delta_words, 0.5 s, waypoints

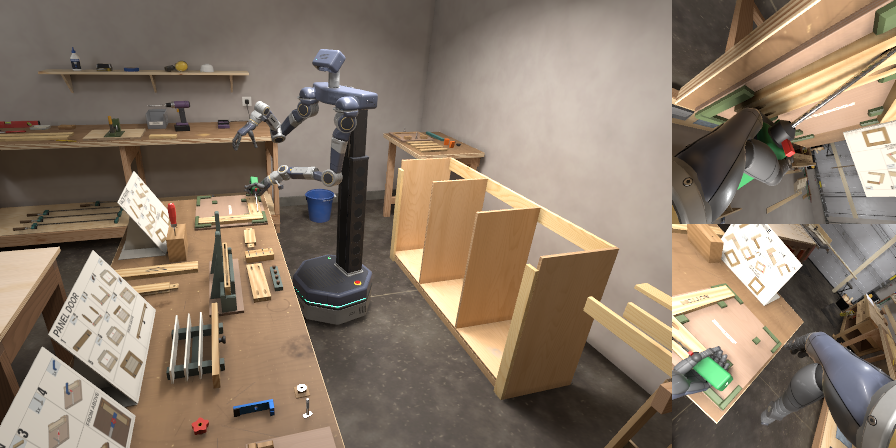R -496 619 2336, 0 100 0, -86 0 -50, 96, tips 15 -12 123, 21 106 124, 4 106 125, -13 107 122, -28 104 102. L -479 825 2202, -94 -12 -32, 21 -94 -26, 0, tips 15 -35 120, 19 -51 123, 5 -43 119, -12 -48 119, -30 -64 109. Base. Camera 924, 1 42 91, 100 -3 0

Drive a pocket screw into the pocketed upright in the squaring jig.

R near 2 tipaway 0 L right 3 down 10 near 18 cw 1 tipright 1t505472488i501517493m500500500r500500500l502501500 B500500500
